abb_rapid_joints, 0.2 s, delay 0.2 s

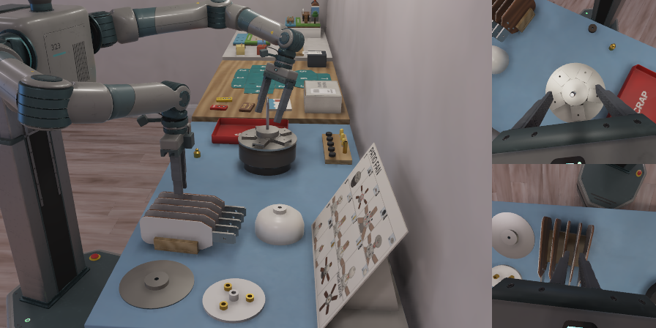R joints 91 36 -102 111 -94 79 -115, 558 -153 136, 0 0 -100, -18 98 0, 24. L joints 97 45 -108 73 -62 84 -105, 655 330 194, -22 -26 -94, -78 63 0, 108. Torso joints 712. Base. Camera 1147 -1209 771, -32 85 -43, 94 35 -1
T_ROB_R: MoveAbsJ [90.8,35.7,-102.3,110.7,-94.0,78.6,-115.0], vmax, fine, tool0;
T_ROB_R: g_MoveTo 23.7;
T_ROB_L: MoveAbsJ [97.1,44.6,-107.8,73.1,-62.0,84.1,-104.8], vmax, fine, tool0;
T_ROB_L: g_MoveTo 108.0;
Set_torso [712.2];
Set_base [0.0,0.0,0.0];

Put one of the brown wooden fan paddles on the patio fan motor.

T_ROB_R: MoveAbsJ [86.8,34.2,-105.0,108.5,-98.3,75.0,-113.4], vmax, fine, tool0;
T_ROB_L: MoveAbsJ [92.4,44.1,-107.9,71.4,-63.0,80.1,-106.6], vmax, fine, tool0;
Set_torso [713.1];
